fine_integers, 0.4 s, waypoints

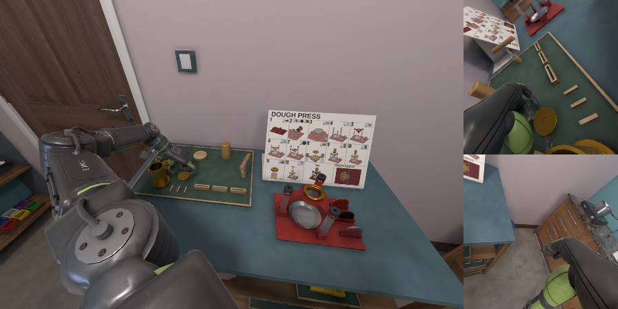R 422 -294 252, 0 0 -100, 100 0 0, 96, tips 15 -12 123, 21 106 124, 4 106 125, -13 107 122, -28 104 102. L 261 634 28, -1 0 -100, -74 68 1, 37, tips 15 -11 113, 15 -83 114, 7 -43 74, -10 -40 66, -21 -39 60. Base. Head 51 38. Camera 75 68 574, 50 61 -62, 77 -63 0
42176,-29426,25204,-22218,-22207,13,9600,1496,-1205,12306,2111,10565,12424,395,10633,12532,-1254,10669,12163,-2815,10436,10223,26119,63415,2791,12647,-28719,-95,3702,1460,-1099,11291,1528,-8292,11399,667,-4311,7446,-974,-4019,6636,-2079,-3882,5982,0,0,0,8864,6647

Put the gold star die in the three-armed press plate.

42227,-29410,25190,-22207,-22201,11,9600,1492,-1200,12307,2112,10562,12425,393,10631,12533,-1256,10666,12164,-2816,10434,10224,26204,63467,1309,12661,-28716,-117,3730,1462,-1080,11289,1529,-8308,11401,668,-4313,7457,-984,-4003,6607,-2134,-3886,5990,-1,3,-2,8860,6647
